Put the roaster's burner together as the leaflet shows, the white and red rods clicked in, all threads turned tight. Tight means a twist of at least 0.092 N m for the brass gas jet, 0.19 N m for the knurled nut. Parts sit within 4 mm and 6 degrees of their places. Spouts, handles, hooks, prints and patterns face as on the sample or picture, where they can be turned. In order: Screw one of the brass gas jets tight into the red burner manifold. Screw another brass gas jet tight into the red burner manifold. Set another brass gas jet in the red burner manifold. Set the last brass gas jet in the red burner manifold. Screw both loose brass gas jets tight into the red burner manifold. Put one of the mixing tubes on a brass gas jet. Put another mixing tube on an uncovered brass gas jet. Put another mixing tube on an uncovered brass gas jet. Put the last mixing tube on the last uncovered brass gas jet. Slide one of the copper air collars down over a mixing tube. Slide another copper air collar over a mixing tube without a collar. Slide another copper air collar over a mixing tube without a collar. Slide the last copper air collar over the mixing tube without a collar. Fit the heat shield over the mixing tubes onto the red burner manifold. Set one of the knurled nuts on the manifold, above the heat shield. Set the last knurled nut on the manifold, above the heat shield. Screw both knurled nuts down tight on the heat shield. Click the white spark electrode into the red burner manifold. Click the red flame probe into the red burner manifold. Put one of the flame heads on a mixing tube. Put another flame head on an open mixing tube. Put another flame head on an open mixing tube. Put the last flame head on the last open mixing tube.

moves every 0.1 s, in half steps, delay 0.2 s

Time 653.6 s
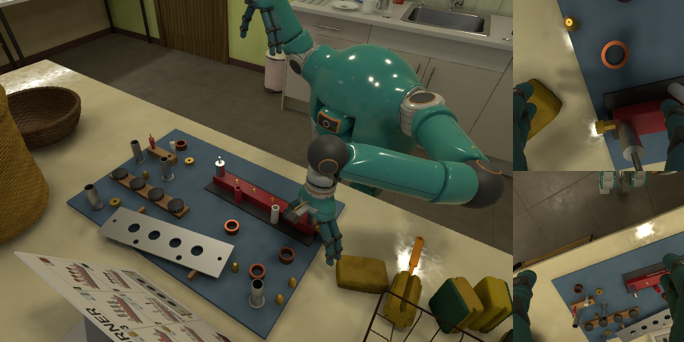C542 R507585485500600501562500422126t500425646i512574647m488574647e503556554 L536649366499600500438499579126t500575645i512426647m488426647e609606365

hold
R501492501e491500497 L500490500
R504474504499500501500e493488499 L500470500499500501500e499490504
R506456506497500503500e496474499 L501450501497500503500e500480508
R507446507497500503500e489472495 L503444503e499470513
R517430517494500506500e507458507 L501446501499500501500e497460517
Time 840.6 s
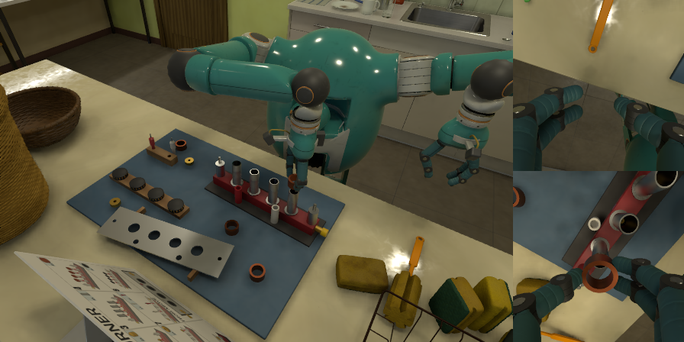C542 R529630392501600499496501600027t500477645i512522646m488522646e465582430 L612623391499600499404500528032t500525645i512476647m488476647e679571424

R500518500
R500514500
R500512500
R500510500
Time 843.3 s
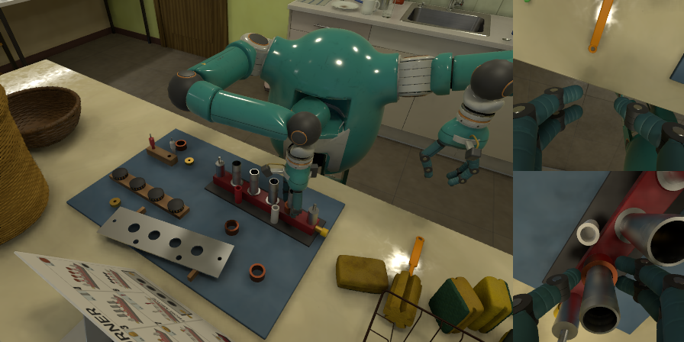C542 R529653393501600501496499600036t500473645i512526647m488526646e464595429 L612624391499600499404500528032t500525645i512476647m488476647e679571424

R500486500
R500474500
R500462500
R500450500
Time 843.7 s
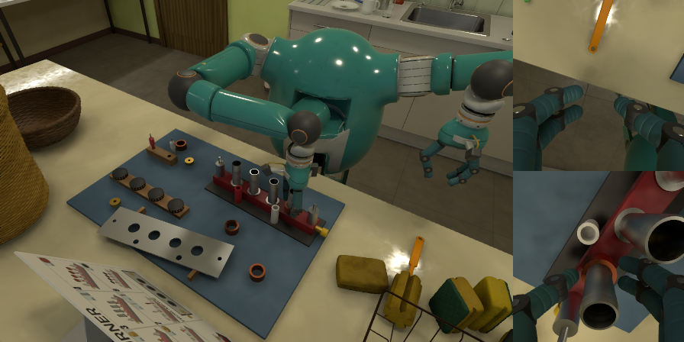C542 R529652393501600501496499600040t500471645i512528647m488528646e464594429 L612624391499600499404500528032t500525645i512476647m488476647e679571424

R500440500
R497430498500504500500
R484422494500514500500
R461430490500522500500
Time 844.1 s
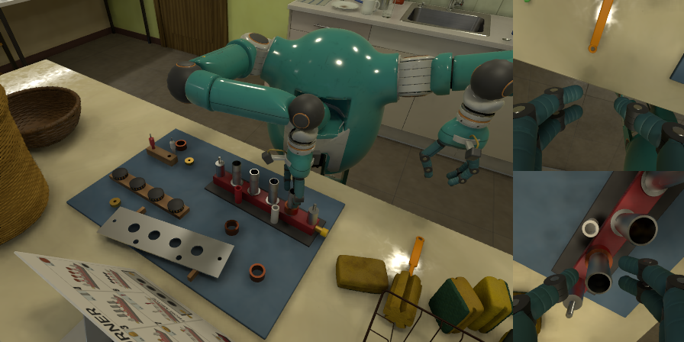C542 R529642393501600501496499600041t500471645i512528647m488529646e464589429 L612624391499600499404500528032t500525645i512476647m488476647e679571424

R429458484500526500500
R409486477500528500500
R401500475500530500500
R407518476500528500500
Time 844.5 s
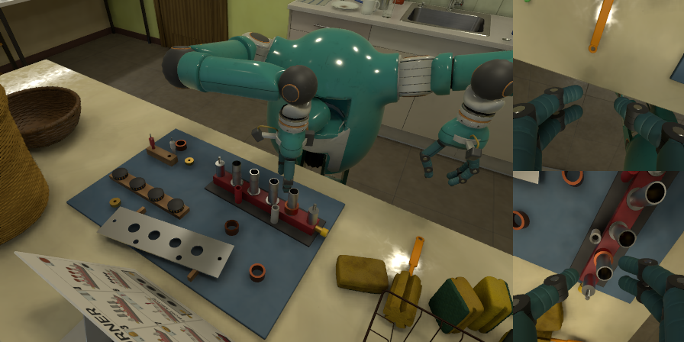C542 R520628391501600500510500600041t500471645i512528647m488529646e460582433 L612624391499600499404499528032t500525645i512476647m488476647e679571424

R415542479500528500500e461516529
R434564484500528500500
R450578488500528500500
R467582492500526500500
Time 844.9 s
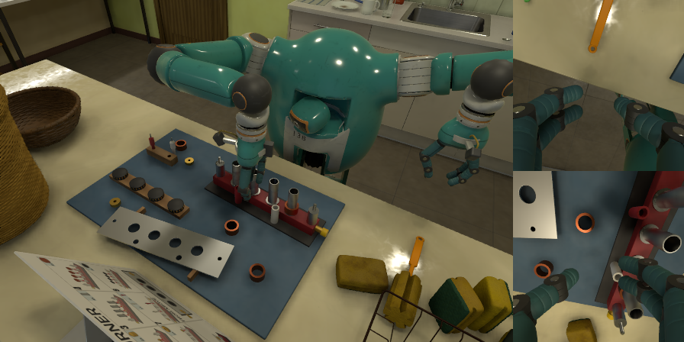C542 R500632386502600500532499595041t500471645i512528647m488529646e450584440 L612624391499600499404500528032t500525645i512476647m488476647e679571424

R476568493500522500500
R483550496500516500500
R489534498500510500500
R494518498499506502500
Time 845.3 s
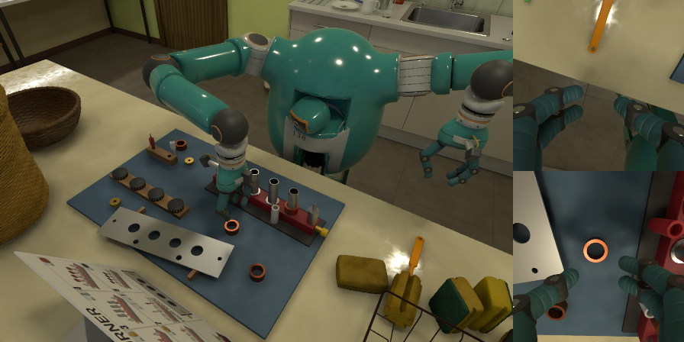C542 R491648383502600501549498587041t500471645i512528647m488529646e446592442 L612624391499600499404500528032t500525645i512476647m488476647e679571424

hold
R500502500
hold
hold
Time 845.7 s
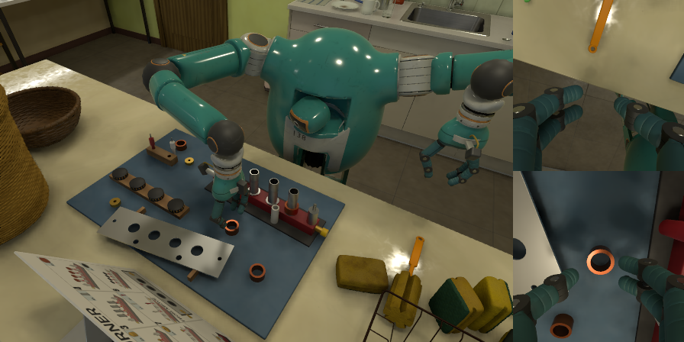C542 R490653383502600500554499584041t500471645i512528647m488529646e445594443 L612623391499600499404500528032t500525645i512476647m488476647e679571424

R502510501t500497500i500502500m500502500
R503522502500498500500
R503536502i500502500
R502542501499498502500
R500536500
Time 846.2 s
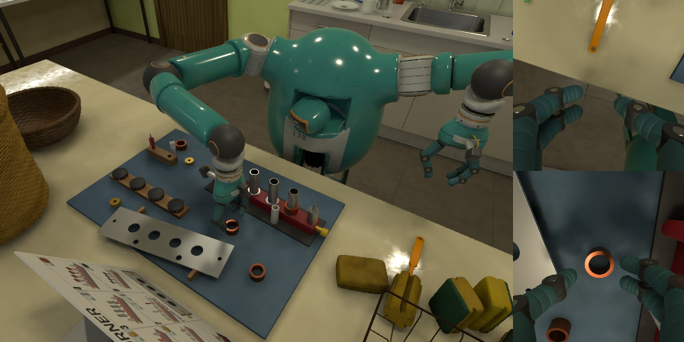C542 R490657383502600500553499585044t500468645i512530647m488530646e445595443 L612624391499600499404500528032t500525645i512476647m488476647e679571424

R500524500
hold
hold
R500500500
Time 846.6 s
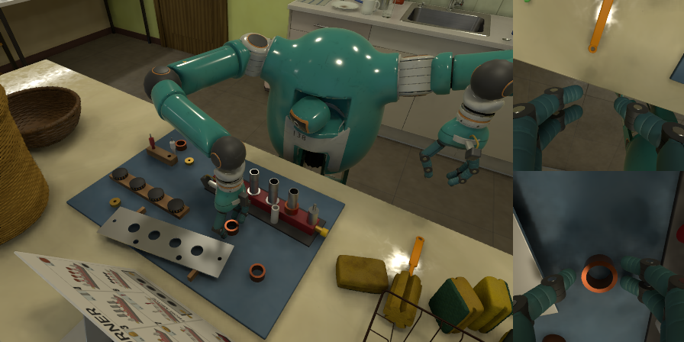C542 R490663383501600500553500585045t500468645i512531647m488530646e445599442 L612624391499600499404500528032t500525645i512476647m488476647e679571424

hold
Rt500503500i500496500m500496500
Rt500511500i500488500m500489500
Ri500488500m500489500
Rt500511500i500490500m500490500
Rt500502499i500499499m500499499
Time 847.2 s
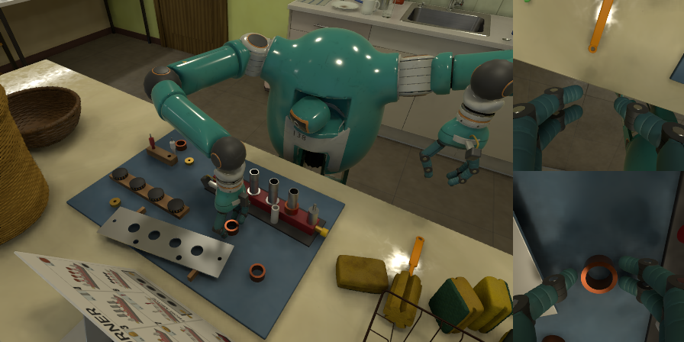C542 R490664383501600500553500585038t500471645i512527647m488527646e445599442 L612624391499600499404500528032t500525645i512476647m488476647e679571424

Rt500506497i500496498m500496498
Rt500511496i500492497m500492497
Rt500511496i500492497m500491497
R500498500t500512496i500490497m500490497
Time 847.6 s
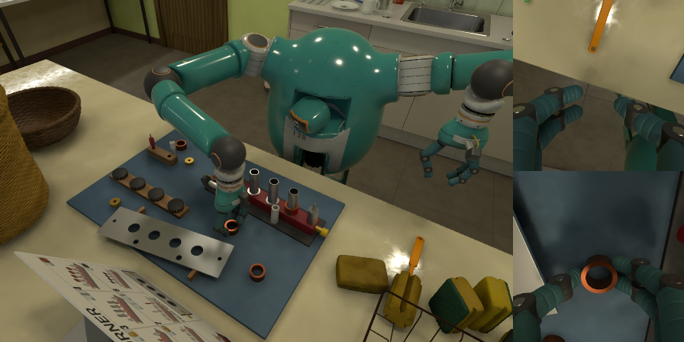C542 R490664383501600500553500585030t500476645i512522647m488523646e445599442 L612624391499600499404500528032t500525645i512476647m488476647e679571424

R500490500
R501478498
R506458502
R508438506
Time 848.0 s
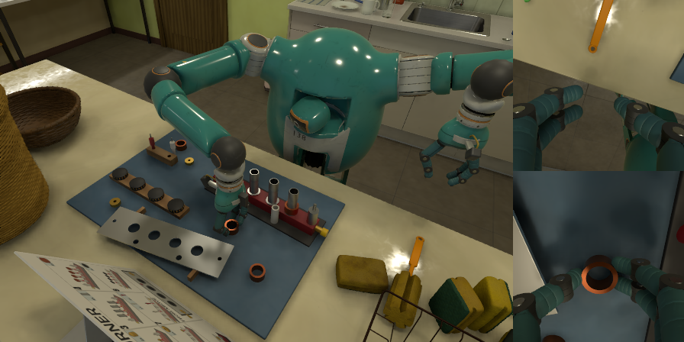C542 R490663383501600500553500585028t500477645i512521646m488522646e445599442 L612624391499600499404500528032t500525645i512476647m488476647e679571424

R513416509
R520402513
R532400521
R543410529
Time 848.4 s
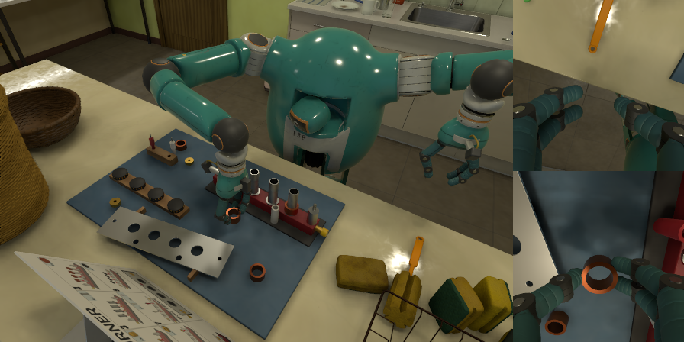C542 R492650384501600500553500585028t500477645i512521646m488522646e446593443 L612623391499600499404500528032t500525645i512476647m488476647e679571424

R563440540
R577470550e519472489
R573490549
R561498541
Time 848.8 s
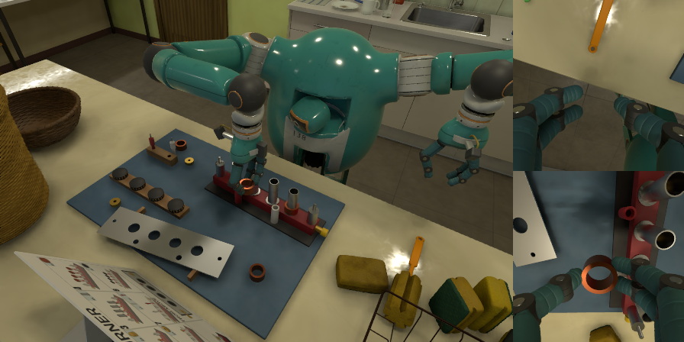C542 R502631391501600499553500585028t500477645i512521646m488522646e449583442 L612623391499600499404500528032t500525645i512476647m488476647e679571424

R543500529
R527500518
R513500509
hold
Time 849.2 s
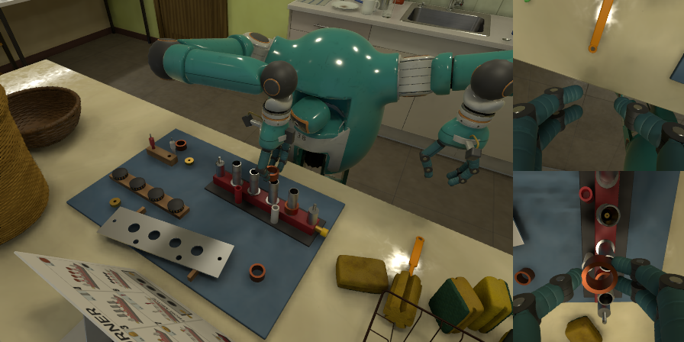C542 R515630400501600500553500585028t500477645i512521646m488522646e453580439 L612624391499600499404500528032t500525645i512476647m488476647e679571424

hold
hold
R498510499
R499520502
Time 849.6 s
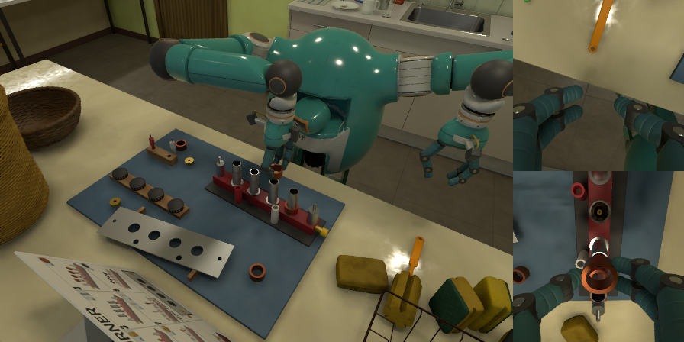C542 R517630401501600500553500585028t500477645i512521646m488522646e453580438 L612624391499600499404500528032t500525645i512476647m488476647e679571424

R499522502
R500518500
R500514500
R500512500
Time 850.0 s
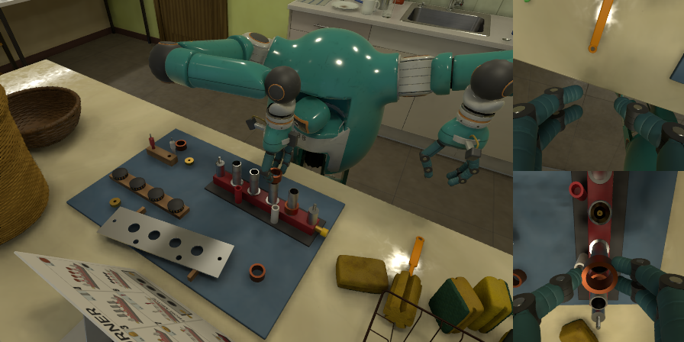C542 R517634401501600500553500585028t500477645i512521646m488522646e453582438 L612624391499600499404500528032t500525645i512476647m488476647e679571424

R500510500
R500510500
R500514500
R500518500
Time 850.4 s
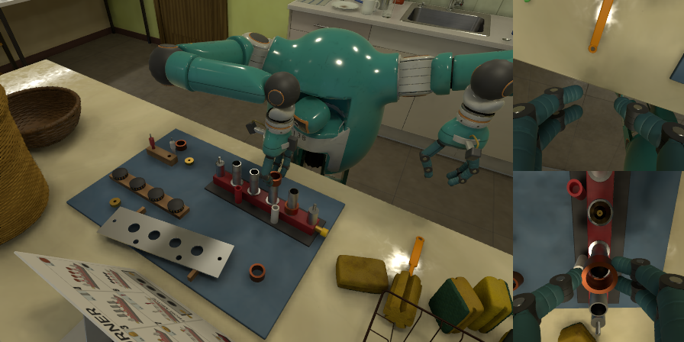C542 R517636401501600500553500585028t500477645i512521646m488522646e453584438 L612624391499600499404500528032t500525645i512476647m488476647e679571424

R500524500
R500530500
R499538502
R500542500
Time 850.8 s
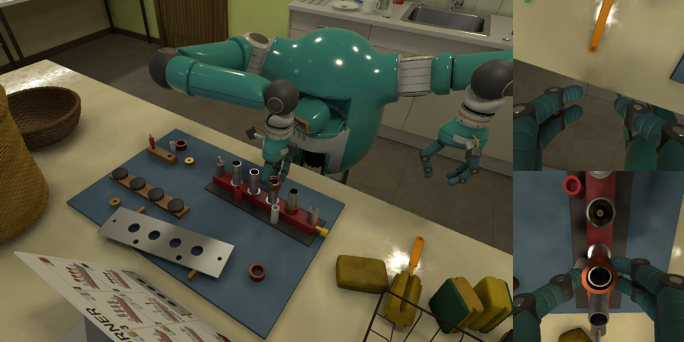C542 R517641401501600500553500585028t500477645i512521646m488522646e452586438 L612624391499600499404500528032t500525645i512476647m488476647e679571424

R500546500
R500544500
R500530500499500497500
R500512500
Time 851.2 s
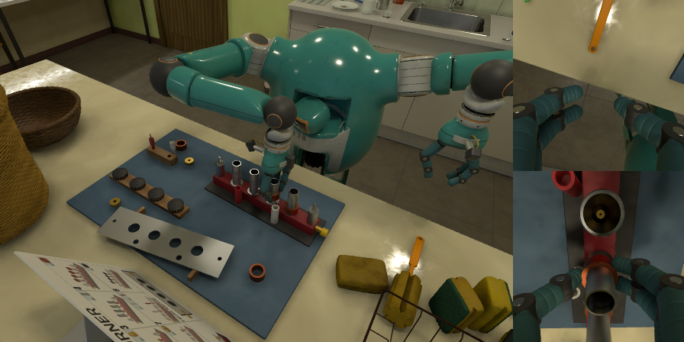C542 R517651401501600500553499585028t500477645i512521646m488522646e452591437 L612624391499600499404500528032t500525645i512476647m488476647e679571424

R499504502500500500500
hold
R500500500
hold
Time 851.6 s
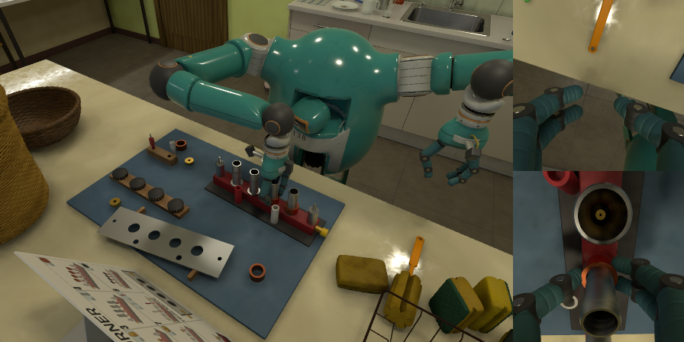C542 R517654401502600500553499585028t500477645i512521646m488522646e451593437 L612623391499600499404500528032t500525645i512476647m488476647e679571424

Rt500509497i500493498m500492498
Rt500503499i500498499m500497499
Rt500499500i500501500m500501500
Rt500498500i500502500m500502500
Rt500497500i500503500m500503500
Rt500496500i500504500m500504500
Rt500497500
Ri500504500
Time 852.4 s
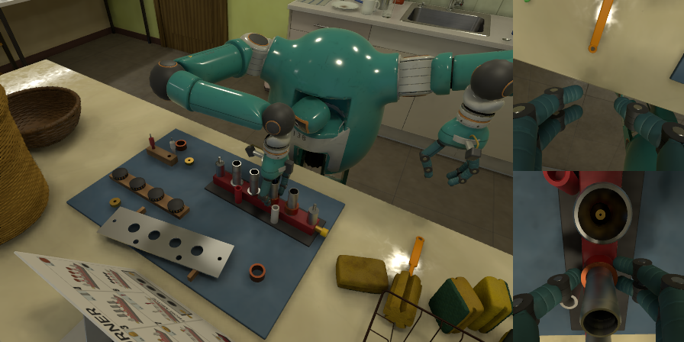C542 R517654401502600500553499585033t500474645i512523646m488524646e451593437 L612624391499600499404500528032t500525645i512476647m488476647e679571424

Rm500502500
R500492500t500499500
R500480500
R500468500
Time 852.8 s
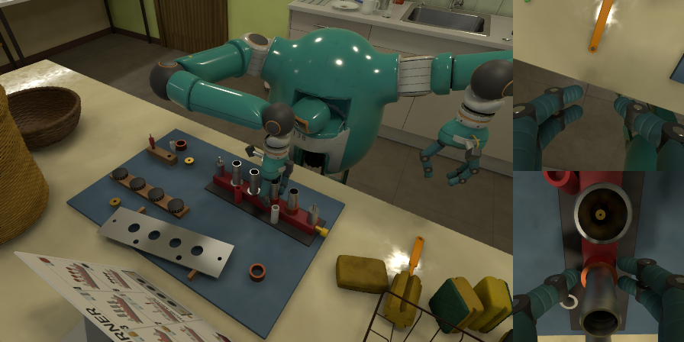C542 R517654401502600500553499585039t500471645i512528646m488528646e451593437 L612624391499600499404500528032t500525645i512476647m488476647e679571424

R500458500
R501444498
R499434502
R492422509
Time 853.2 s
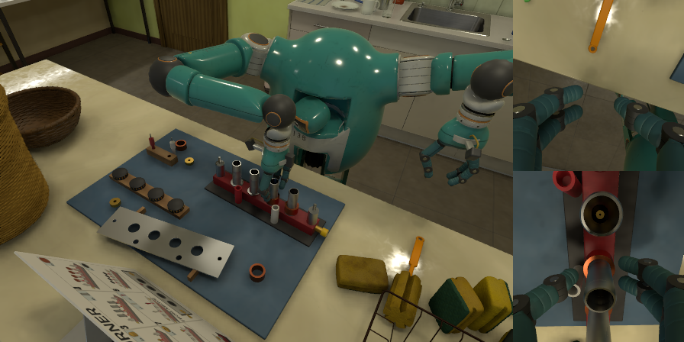C542 R517647401502600500553499585041t500470645i512528646m488529646e451590438 L612624391499600499404500528032t500525645i512476647m488476647e679571424

R477420520500502500500
R453444541500504500500
R432474562500504500500e440480571
R420494572503504499500
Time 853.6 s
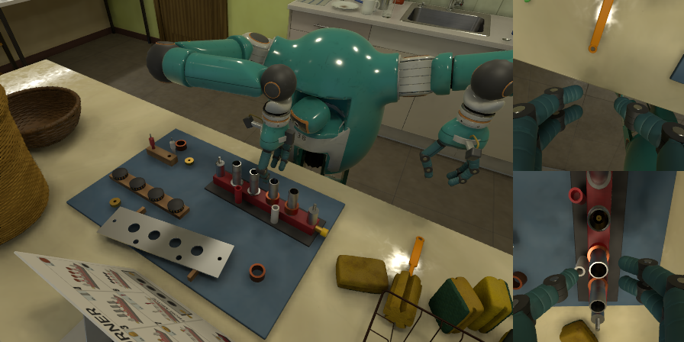C542 R515633402502600500553499585041t500470645i512528646m488529646e450582441 L612624391499600499404500528032t500525645i512476647m488476647e679571424

R420498572503506499500
R420500572
R420500572500504500500
R419500571501504498500
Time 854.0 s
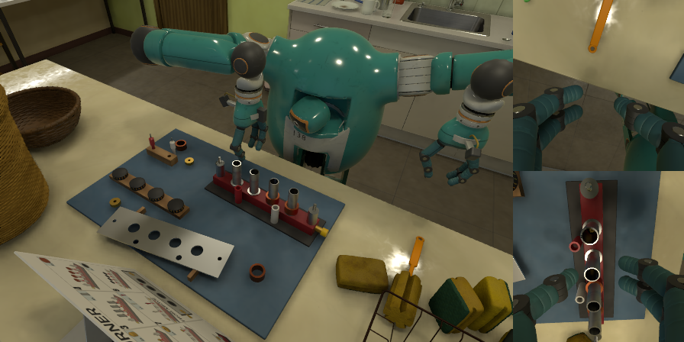C542 R498628418502600500556499583041t500470645i512528646m488529646e436579459 L612624391499600499404500528032t500525645i512476647m488476647e679571424

R419500571503504499500
R420500572502504501500
R421500570500504500500
R420500572501504498500
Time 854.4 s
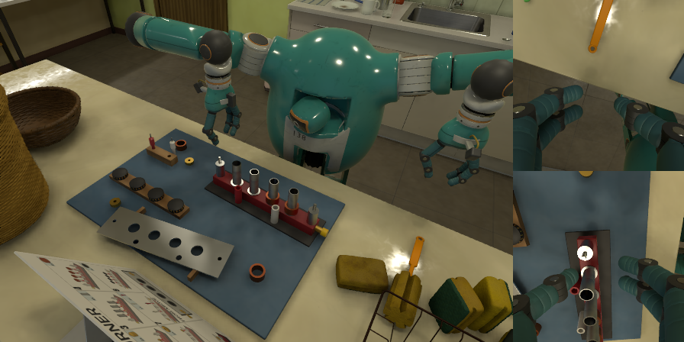C542 R480628434502600500559499581041t500470645i512528646m488529646e426579485 L612624391499600499404499528032t500525645i512476647m488476647e679571424

R418500572500506500500
R419500573
R421502570502504501500e543486616
R423514568502504501500e547492599
